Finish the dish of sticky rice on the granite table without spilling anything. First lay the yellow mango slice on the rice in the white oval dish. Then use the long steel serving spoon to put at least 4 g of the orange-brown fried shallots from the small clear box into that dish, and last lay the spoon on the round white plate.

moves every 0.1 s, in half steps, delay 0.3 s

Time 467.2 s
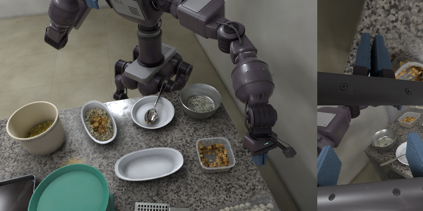C548 R444600479584507446446516417094e359667519 L582682344514593466407500463005e566624444

hold
hold
hold
hold
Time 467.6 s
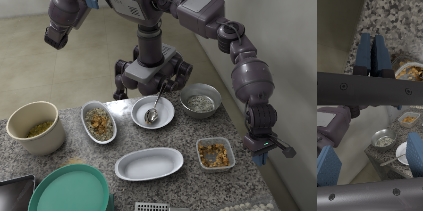C548 R444600479584507446446516417094e359667519 L582682344514593466407500463005e566624444

hold
hold
hold
hold
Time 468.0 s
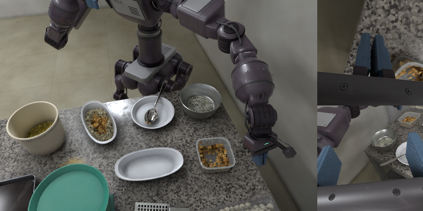C548 R444600479584507446446516417094e359667519 L582682344514593466407500463005e566624444

hold
hold
hold
hold
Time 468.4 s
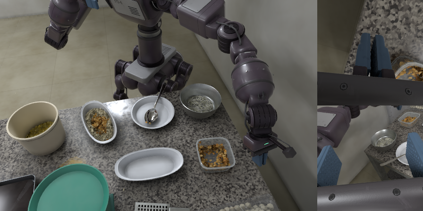C548 R444600479584507446446516417094e359667519 L582682344514593466407500463005e566624444

hold
hold
hold
hold
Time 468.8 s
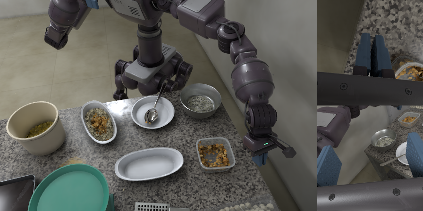C548 R444600479584507446446516417094e359667519 L582682344514593466407500463005e566624444

hold
hold
hold
hold
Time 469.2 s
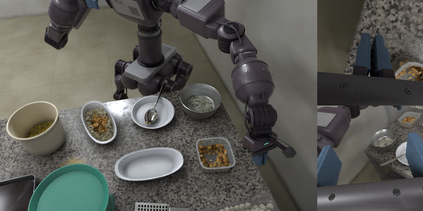C548 R444600479584507446446516417094e359667519 L582682344514593466407500463005e566624444

hold
hold
hold
hold
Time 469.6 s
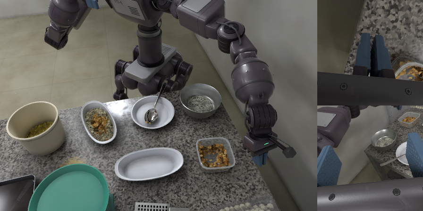C548 R444600479584507446446516417094e359667519 L582682344514593466407500463005e566624444

hold
hold
hold
hold
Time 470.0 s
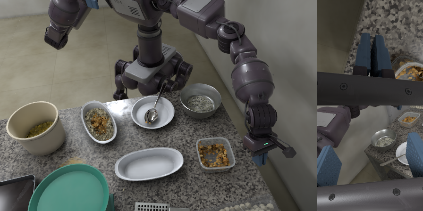C548 R444600479584507446446516417094e359667519 L582682344514593466407500463005e566624444

hold
hold
hold
hold
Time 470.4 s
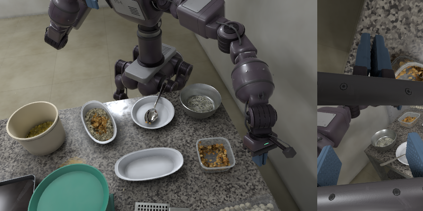C548 R444600479584507446446516417094e359667519 L582682344514593466407500463005e566624444

hold
hold
hold
R499504498 L500498500
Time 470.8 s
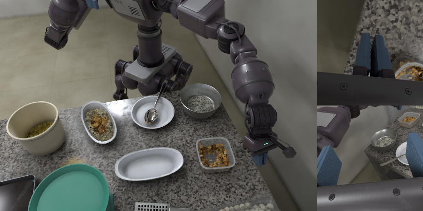C548 R444600479584507446446516417094e359667519 L582682344514593466407500463005e566624444

R499510496e498512494 L500496500498498501500e505498502
R497520497502500499500e498522488 Le511494502
R497528497e499532477 L502500499e511496501
R497532497502500499500e500536470 Le510494499
